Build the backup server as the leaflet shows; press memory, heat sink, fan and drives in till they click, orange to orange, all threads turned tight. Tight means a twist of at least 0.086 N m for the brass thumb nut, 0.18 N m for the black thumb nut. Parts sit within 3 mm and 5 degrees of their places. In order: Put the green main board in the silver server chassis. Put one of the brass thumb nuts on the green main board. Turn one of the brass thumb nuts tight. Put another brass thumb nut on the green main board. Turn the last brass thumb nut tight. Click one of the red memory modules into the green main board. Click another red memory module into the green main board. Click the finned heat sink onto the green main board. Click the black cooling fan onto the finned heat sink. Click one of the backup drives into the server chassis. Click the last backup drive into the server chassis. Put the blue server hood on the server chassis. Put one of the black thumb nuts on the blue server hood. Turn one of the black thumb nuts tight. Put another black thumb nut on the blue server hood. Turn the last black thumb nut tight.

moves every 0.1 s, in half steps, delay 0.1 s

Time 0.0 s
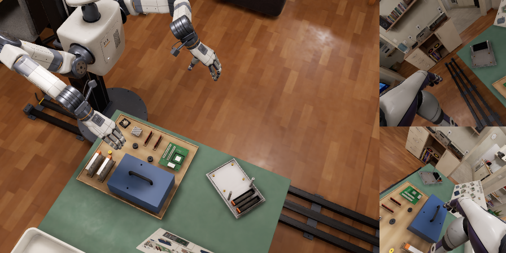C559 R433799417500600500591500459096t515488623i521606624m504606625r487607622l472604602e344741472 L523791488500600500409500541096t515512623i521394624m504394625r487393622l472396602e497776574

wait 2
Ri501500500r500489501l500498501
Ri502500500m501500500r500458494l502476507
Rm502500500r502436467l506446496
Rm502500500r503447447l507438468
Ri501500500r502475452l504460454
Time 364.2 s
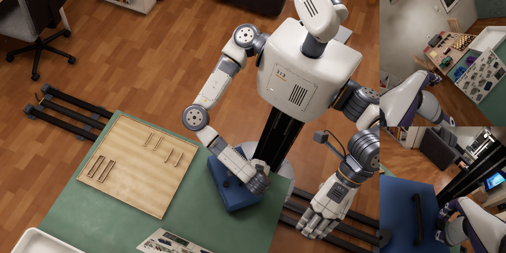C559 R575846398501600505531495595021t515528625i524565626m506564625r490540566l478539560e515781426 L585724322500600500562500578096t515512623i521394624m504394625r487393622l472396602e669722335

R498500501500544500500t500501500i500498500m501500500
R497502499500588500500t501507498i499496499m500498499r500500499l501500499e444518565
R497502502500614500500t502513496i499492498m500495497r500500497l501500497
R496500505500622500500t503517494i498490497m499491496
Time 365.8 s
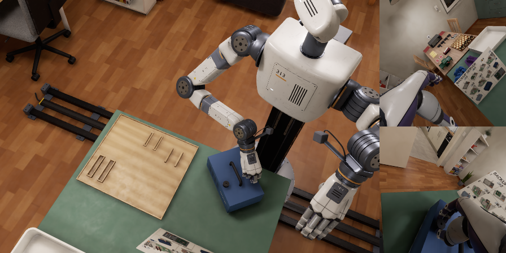C559 R575846399502600496523495403017t514531624i524563626m506562625r490541557l479541552e513812486 L585724322500600500562500578096t515512623i521394624m504394625r487393622l472396602e669722335

R502500503498496501500t499499500i500501500m500501500r501499501l500499501
R502500503500458500500t499497500i500503500m500503500
R501500502501416502500t500495500i500505500m500505500
R497500499500394500500t501494500i500506499m500505499r500500502l500500503
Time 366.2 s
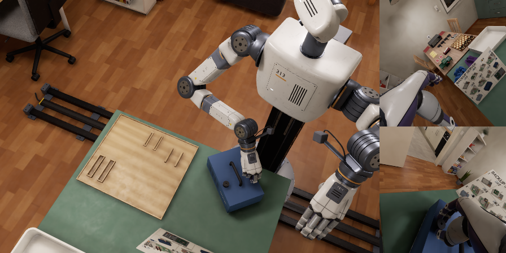C559 R575846399502600495541495409022t513529624i524566626m506565626r491540558l478540552e505806482 L585724322500600500562500578096t515512623i521394624m504394625r487393622l472396602e669722335

R496500498502392499500t501497500i499504499m500504499r499501504
R495498496502396499500t501499500i500501500r499500505l500499503e450422408
R498496497501398497500i500499500m501500500l501498503
R500498496501394497500t501500500l501499503
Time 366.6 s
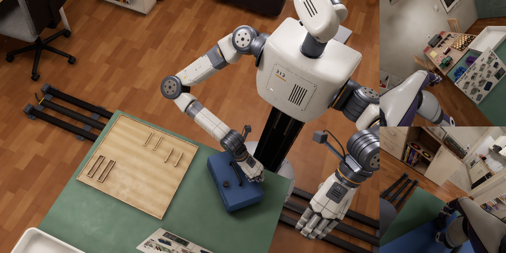C559 R574847399503600498592496461030t514525624i524570626m506570625r490540562l478540555e494790464 L585724322500600500562500578096t515512623i521394624m504394625r487393622l472396602e669722335

R501498494502388499500r500500502
R502498496502380499500m500499500r500500502l500500502
R503498498502378499500r500500502
R505498497502378499500t500505500i500495500m499496500r500500502l500500502
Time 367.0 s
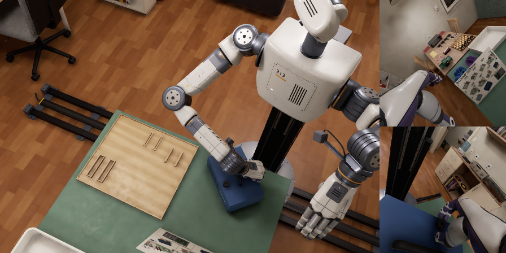C559 R574847399504600501592496539029t515525624i524569625m507569625r490540565l479539558e501785443 L585724322500600500562500578096t515512623i521394624m504394625r487393622l472396602e669722335

R505498497502378499500m500496500r500500501
R503498498503386501500i500494500m500496500
R502498499501430502500t500499500i500494500m500496500
R502500499501482502500i500494500m500496501e512490482
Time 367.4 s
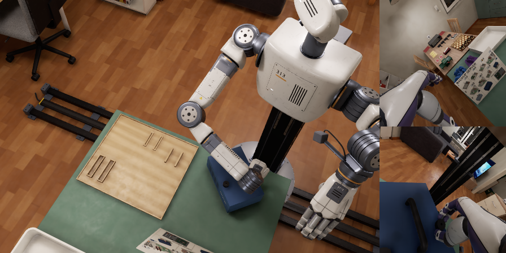C559 R575846398502600505537495593021t515528624i524564626m507565625r490540566l479539560e514782427 L585724322500600500562500578096t515512623i521394624m504394625r487393622l472396602e669722335

R498500501501546502500i500499499m500496500
R496500500500594500500m500495500
R496502500500618500500t500502500i499496499m500498499e427524597
R497502502500624500500t501509498i499492499m499495498r500500499l500501498
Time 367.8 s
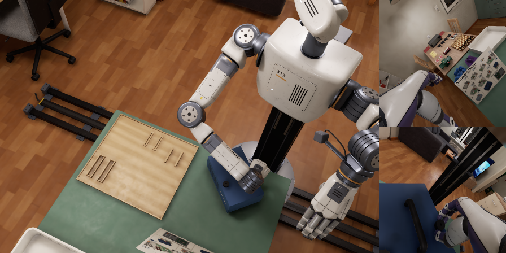C559 R575846399503600504561495579021t515526624i524563625m507562626r490540566l479539560e509784433 L585724322500600500562500578096t515512623i521394624m504394625r487393622l472396602e669722335

R498500501498624501500t501515496i498490498m499492496r500500497l501500497
R497500499498622501500t502517495i498490497m499490496
R498500501499616498500r500500497l501501497e471528614
R498500501499610498500i498490497m500490496r500500497l501500497e493544611
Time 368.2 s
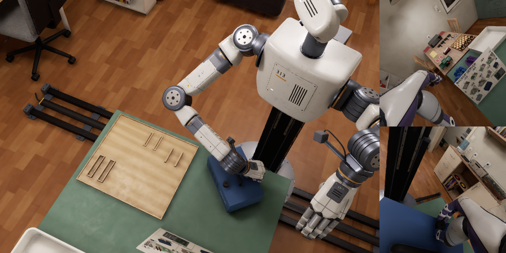C559 R575846399504600501600496495017t515530624i524560626m506563626r490540563l479539557e495789460 L585724322500600500562500578096t515512623i521394624m504394625r487393622l472396602e669722335

R498500501497608499500
R499500503498608501500r500500497l500500498
R499500503498608501500e562580589
R499500503498610501500m499489496r500501497l500500498
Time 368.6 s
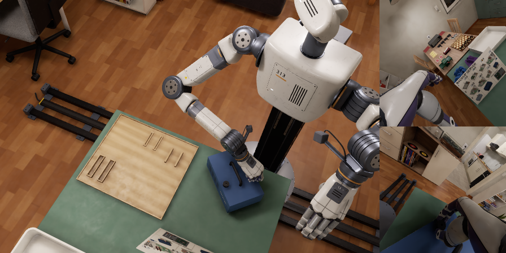C559 R575846399504600497576495435017t515530624i524560626m507563626r490540561l479539555e498798474 L585724322500600500562500578096t515512623i521394624m504394625r487393622l472396602e669722335

R498500504498596501500
R498498504498558501500r500501498l500501498
Rt501509498i499494498m500493497l500501499
Rt500501500i500499500m500498500r500500501l500500501
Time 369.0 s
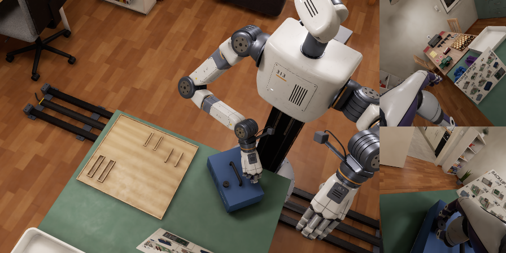C559 R575846399502600495523494403017t515530624i524560626m506563626r490541558l479540552e514813486 L586724322500600500562500578096t515512623i521394624m504394625r487393622l472396602e669722335

R497500502501484502500t500498500i500501500m500501500
R497500502501442502500t500496500i500503500m500503500r500499501
R497502502501404502500t500494500i500508499m500506499r500499502l500500501
R497500499502392499500i499508499m500505499l500500503
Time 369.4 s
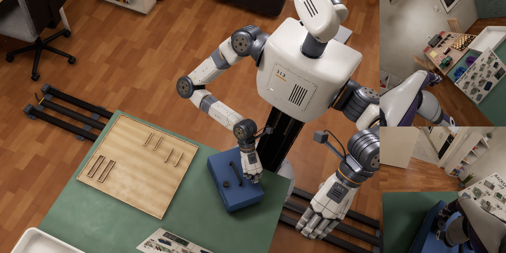C559 R575846399502600495547495412023t515527624i524564626m506566627r490540559l479540553e503804481 L585724322500600500562500578096t515512623i521394624m504394625r487393622l472396602e669722335

R495500496502392499500t500499500m500504498r500500502
R497498495501394497500i500502499m500501499r500500502l500500503e461428406
R500498496501394497500i500499500m500499500r500500502l500500503
R501498497501390497500r500500502l500500502
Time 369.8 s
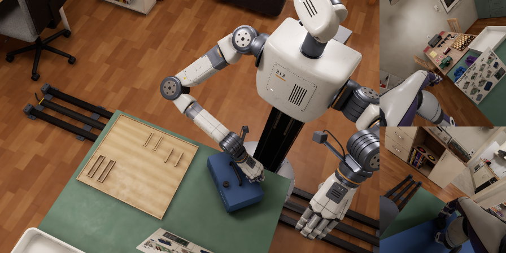C559 R575847399504600498595496469031t515525624i523570625m506570625r491540561l478540557e494790462 L585724322500600500562500578096t515512623i521394624m504394625r487393622l472396602e669722335

R501498497502382499500r500500502l500500502
R502498496502376499500r500500502
R504498495502378499500r500500502l501500501
R503498498502406499500r500500502
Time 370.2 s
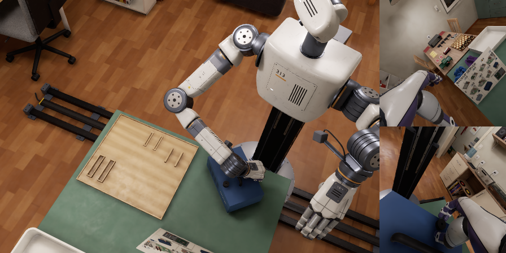C559 R575847399504600502587495548029t515525624i523569625m506569625r491540564l478539559e503786440 L585724322500600500562500578096t515512623i521394624m504394625r487393622l472396602e669722335

R503498501502454499500
R500498500501486502500
hold
R500500500
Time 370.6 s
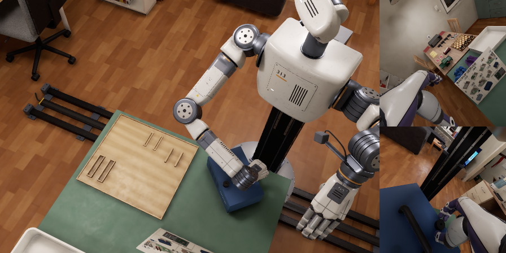C559 R575846398503600504568495573029t515525624i523569625m506569625r491540565l479539559e507785435 L585724322500600500562500578096t515512623i521394624m504394625r487393622l472396602e669722335

Rt500504500i500495500m500495500
hold
R500500500i500495500m500495500
Rt500503500i500494500m500495500
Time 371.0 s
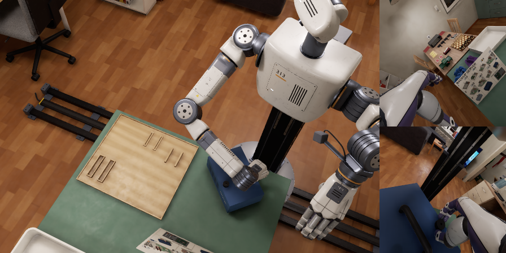C559 R575846398503600504568495573022t515528624i523566626m506565625r491540566l479539559e507785435 L585724322500600500562500578096t515512623i521394624m504394625r487393622l472396602e669722335

R498502501499510498500t500503500i500499500m500495500
R498502501500552500500i500497499m500498499
R497502502500596500500t502511497i499494498m500495497r499501498l500500499e446514585
R495502503500618500500t503518494i499490497m499492496r500500497l500500497
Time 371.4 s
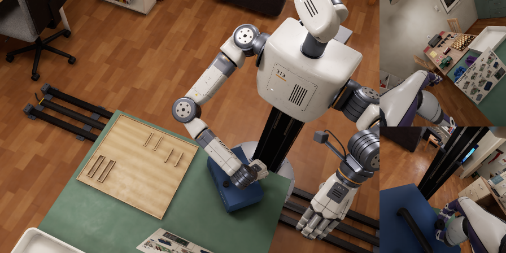C559 R575847398504600503584495555019t514529624i524564626m506563626r491540565l479539559e502786443 L586724321500600500562500578096t515512623i521394624m504394625r487393622l472396602e669722335

R498500504499620498500t504519494i499490497m499491496
R500500504499616498500t504519494i498488496m499489496r500500497e474532614
R500498504499610498500r500500497l501501498e496546612
R502500506500606500500t505518494m500490496l501501498
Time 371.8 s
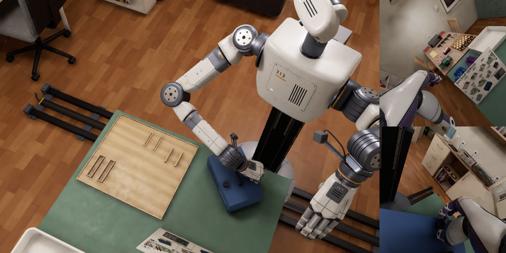C559 R575847399505600499597495475016t513531624i524563625m506562625r490540562l479540556e495792465 L585724322500600500562500578096t515512623i521394624m504394625r487393622l472396602e669722335

R503500505498606501500r500500497l501501498
R503500505498608501500l500500498e564580587
R503498505497610499500
R502498503499596498500r500501498l500500498
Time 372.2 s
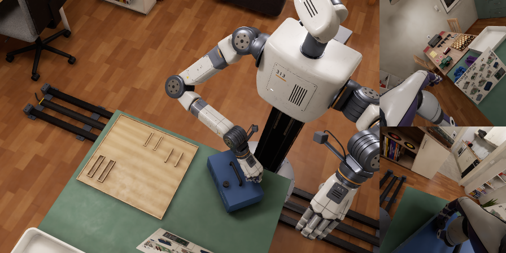C559 R575847399503600496554495416016t513531624i524563625m506562625r490540559l479540554e507807483 L585724322500600500562500578096t515512623i521394624m504394625r487393622l472396602e669722335

R504498502500554500500
Rt503511497i499493498m500494498
R502498503498502501500t501502500i500499500m500499500r500499501l500500501
R502498503498488501500t500498500i500502500m500502500
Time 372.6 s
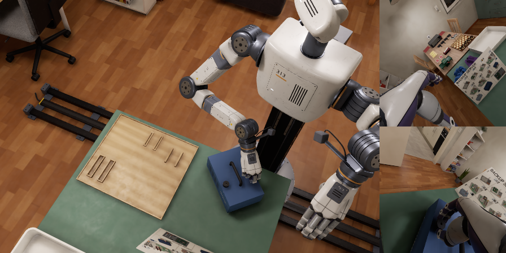C559 R575847399501600495523495403017t513531624i524563625m506562625r491541557l479541552e514813486 L585724322500600500562500578096t515512623i521394624m504394625r487393622l472396602e669722335

R501500502500452500500t500496500i500504500m500504500
R500500500500420500500t500496500i500504500m500504500
R499500498500408500500i500503500m500503500
R499500498502406499500m500501499
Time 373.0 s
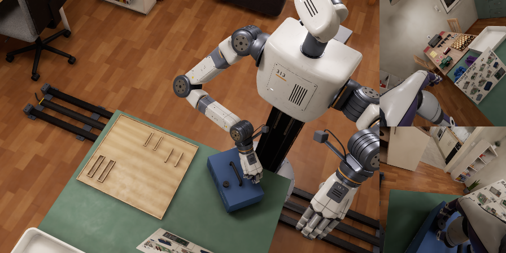C559 R575847399502600495557495418025t513527624i524568626m506567626r491540559l479541553e501802479 L585724322500600500562500578096t515512623i521394624m504394625r487393622l472396602e669722335

R498498497502406499500t501499500m500501499r500500502l500500501
R498498497502406499500r500500503l500499504e472442416
R498498497501406497500t501499500m500501500r500499503
R501498497501418497500t501499500r500500502l500499504
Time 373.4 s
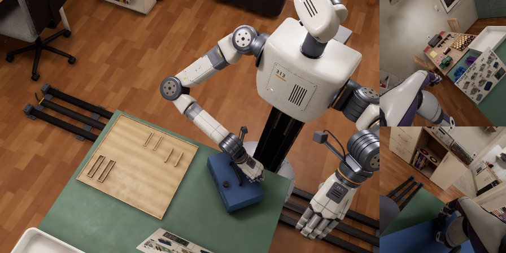C559 R575847399504600499596496471028t514526624i524569626m506568625r491540561l478540555e495790462 L585724322500600500562500578096t515512623i521394624m504394625r487393622l472396602e669722335

R501496497501452497500r500500502
Rr500500502
Rl501500501
Rr500500502l501500501
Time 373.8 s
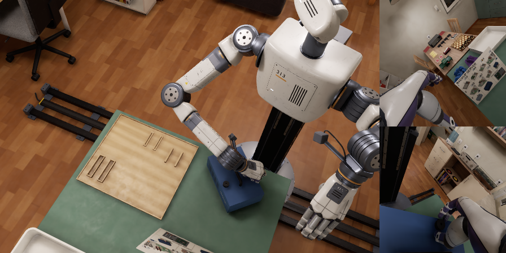C559 R575846399506600500600494500028t514525624i524569626m506569625r491539563l478539558e496789457 L585724321500600500562500578096t515512623i521394624m504394625r487393622l472396602e669722335

Rt501502500i500495499m500497500r499501503
Rt501504500i500494499m500495500l500500501
R500502500i500495500
R500502500498498501500t500503500i500496500m500495500
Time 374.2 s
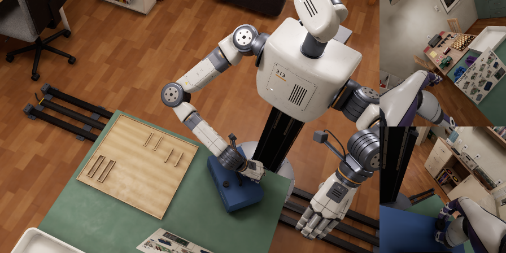C559 R575846399506600500600494500022t515528624i524564625m506565625r490540566l479539560e496789457 L585724322500600500562500578096t515512623i521394624m504394625r487393622l472396602e669722335

Rt500500501i500502500m500501500
Rt500507499i499497499m500496499r500500499l500500499
R500500500501504502500t502518494i498492497m500492496r500500497l500500497
R500500500501536502500t503527489i498487495m499487494l501500497
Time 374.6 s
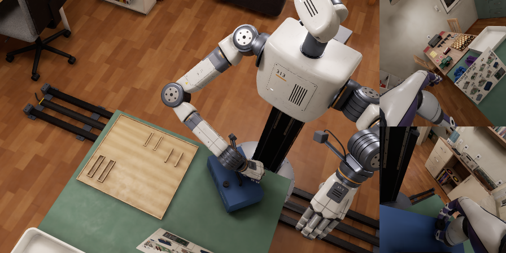C559 R575846399505600500600495500020t515529624i524564625m506564625r490540566l479539559e496789457 L585724322500600500562500578096t515512623i521394624m504394625r487393622l472396602e669722335

R501500502500576500500t502525490i498488496m499487494r500500497e499536577
R501498502499578498500t502525490i498487496m499486494r500500497l501501498
R501498502499546498500m500486495l501500498
Rr500500497l500500498
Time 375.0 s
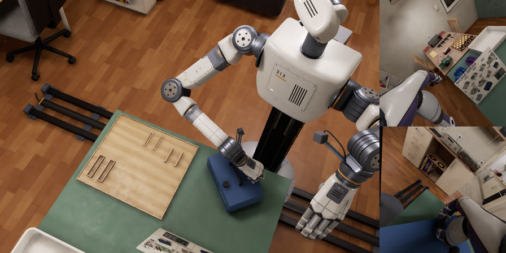C559 R575847399505600498591495459016t513531623i523562625m506564625r490540562l479540556e496794469 L585724322500600500562500578096t515512623i521394624m504394625r487393622l472396602e669722335

Rt505525490r500500497l500500498
hold
R499500498500506500500t506526490r500501497l500501498
R500500500500542500500
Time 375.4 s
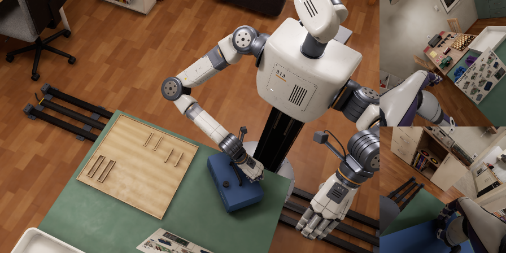C559 R575846399505600498590495457017t513531624i523561625m507564625r490540559l479540554e496795469 L585724322500600500562500578096t515512623i521394624m504394625r487393622l472396602e669722335

R501500502500578500500e536552567
R499500503498574501500m499485493r500501499l500501498
R498500501498540501500
hold
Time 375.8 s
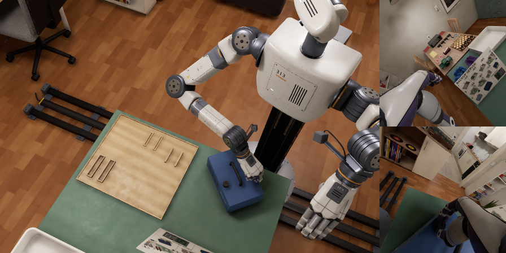C559 R575846399503600496564495424016t512531623i523561625m507564626r490541557l478541552e502803480 L585724322500600500562500578096t515512623i521394624m504394625r487393622l472396602e669722335

Rt509525490r500501499
hold
R498500501500510500500
R501500502501548502500r499502499
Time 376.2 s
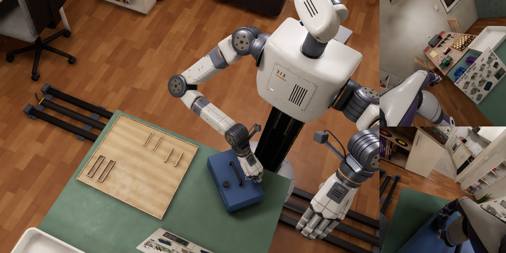C559 R575846399503600495563494422016t513531624i524561625m507564625r490542556l478542551e502803480 L585724322500600500562500578096t515512623i521394624m504394625r487393622l472396602e669722335

R501500502501584502500
R501500502500572500500
R498500501500534500500
Rt512525490m498483492
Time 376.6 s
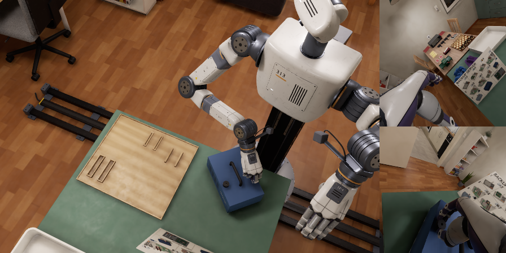C559 R575846399501600495524495403016t510532623i524561625m507565625r490543556l478542551e515814487 L586724322500600500562500578096t515512623i521394624m504394625r487393622l472396602e669722335

hold
hold
Rt507514496i499494498m500491497
Rt500501500i500499500m501500500
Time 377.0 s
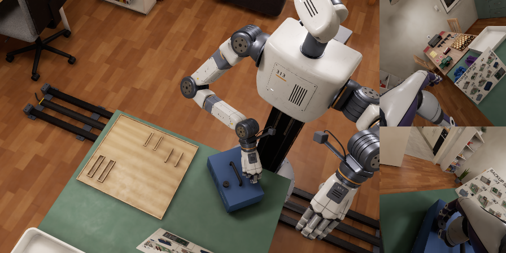C559 R575847399501600495523495403015t511532623i524561625m505564625r490543556l478542551e515814487 L585724322500600500562500578096t515512623i521394624m504394625r487393622l472396602e669722335

Rt499498500i500502500m501502500
R498500501500492500500t500496500i499504500m501504500
R497500499500454500500t500496500i500505500m500504500
R497502499501414502500i500503500
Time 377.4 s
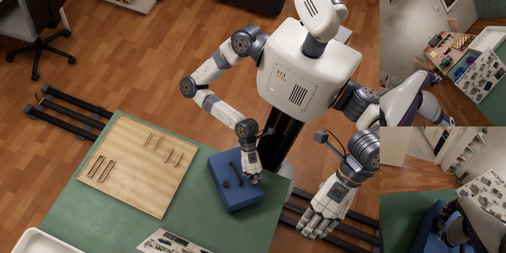C559 R575846399502600495528495404022t510529623i524564625m507568625r489543556l478542551e515813487 L585724322500600500562500578096t515512623i521394624m504394625r487393622l472396602e669722335

R496500498501394502500t501497500i500502500r500499501l500500501
R496500498502392499500t503498500i499502500m500500499r500498504l500499504
R498498497501392497500t504498501m500499500r500499503l500499503
R498498497501392497500r500498506l501498505e478442403
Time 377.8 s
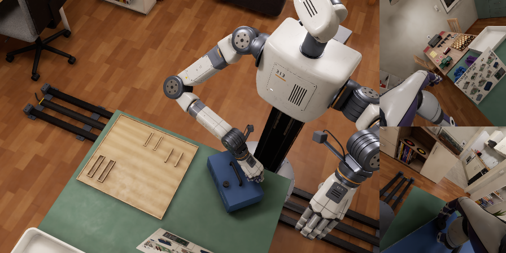C559 R575847399503600497589496455028t512525624i524568625m506569625r490542559l478541554e496794469 L585724322500600500562500578096t515512623i521394624m504394625r487393622l472396602e669722335

R500496496501400497500r500499504l501500503
R501496497502438496500t501500500r500500504l500500503
R502498499502474499500t501500500r500501503l500500502
Rr500500502
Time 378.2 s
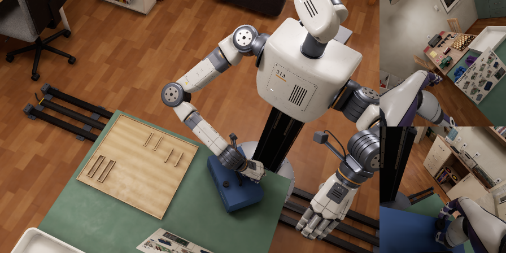C559 R575846398505600500600495500029t514525624i524568625m506569626r490541563l478540557e496790457 L585724321500600500562500578096t515512623i521394624m504394625r487393622l472396602e669722335

Ri500501500r500500502l501500501
Rt500501500m500498499r500499502l501499502
R500500500502500499500t500505500i500497500m500494499
Rm500495500
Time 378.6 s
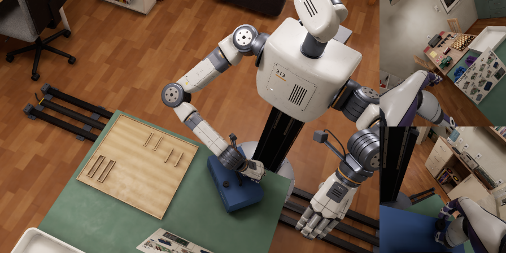C559 R575846399505600500600495500027t515526624i524568625m506567625r490541566l479539559e496790457 L585724322500600500562500578096t515512623i521394624m504394625r487393622l472396602e669722335

Rt500504500m500496500
Rt500499500i500497500m500501500
Rt500499500i500497501m500501500
R498500501i500497501
R498500501500526500500i500495500
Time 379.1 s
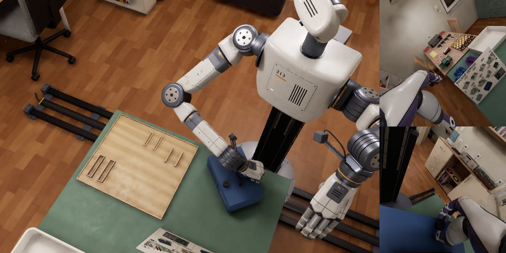C559 R575846399505600500600495500022t515527624i524564626m506565625r490540566l479539560e496790457 L585724322500600500562500578096t515512623i521394624m504394625r487393622l472396602e669722335

R499500503500568500500t501508499i500497499m500497499r500500499l500500499e499530572
R499500503499582498500t502517495i499493497m500492497r500500497l500500498
R499498503499552498500t503526491i498489496m499487495l501500497
R499498498t504525490i498488495m499485494r500500497
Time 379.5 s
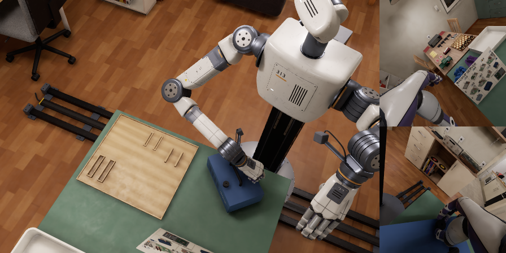C559 R575846399505600498591494460017t514531624i524562625m507566625r490540565l478539558e496795469 L585724322500600500562500578096t515512623i521394624m504394625r487393622l472396602e669722335

R500498496500504500500t505525490i498487495m499483493r500500497l501501497
hold
R499498498498500501500r500500497l501501498
Rt505525490i497489496r500500497l500500498
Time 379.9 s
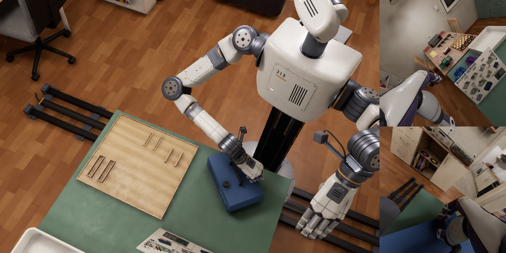C559 R575846399505600498590495456016t514532624i525560625m507565625r490540561l479540555e496795470 L585724322500600500562500578096t515512623i521394624m504394625r487393622l472396602e669722335

R499498498500502500500
R499500498500534500500t506525490r500501497l500500498e512522530
R500500500500576500500
R500498500500580500500
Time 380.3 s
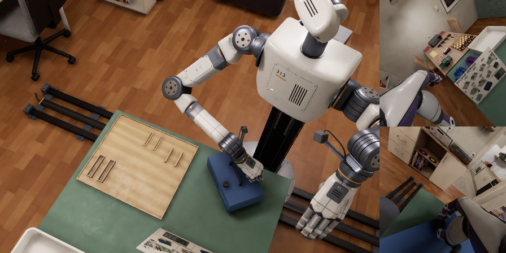C559 R575847399505600498582495444015t512532623i525560625m507565625r490541558l479540553e499799476 L585724322500600500562500578096t515512623i521394624m504394625r487393622l472396602e669722335

R499498498498548501500t510525490r500501498l500501499
Rm498482492
Rt514525491r500501499
hold
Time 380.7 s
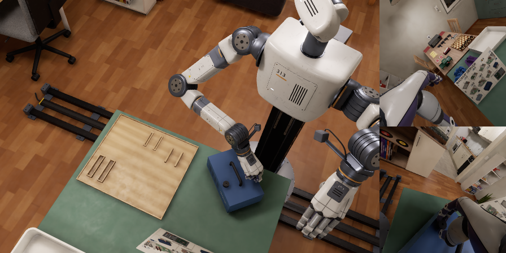C559 R575847400503600496563495422014t509533623i525559624m506565626r490542556l478541552e502804480 L586724322500600500562500578096t515512623i521394624m504394625r487393622l472396602e669722335

R495498496500508500500t514525490r500501499l500501499
R498498497500544500500
R501498497500584500500t515525490
R499498498500576500500
